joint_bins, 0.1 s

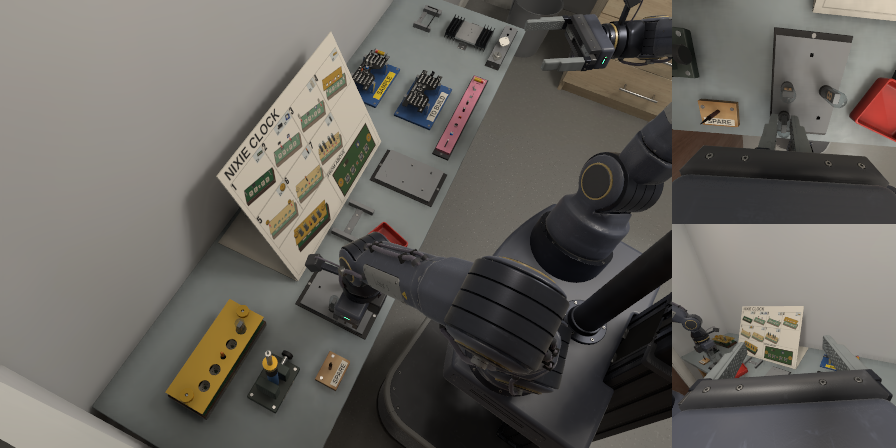R joints 41 -11 -20 125 68 89 52, 325 -315 1110, 76 64 -7, 64 -76 -5, 110. L joints 18 15 13 129 -37 41 33, 330 259 844, 0 0 -100, 17 -98 0, 17. Torso joints 454. Camera 183 595 1759, 27 -44 -86, -80 -60 5

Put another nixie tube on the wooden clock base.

128 128 128 128 128 128 128 255 128 125 129 127 132 132 125 0 128
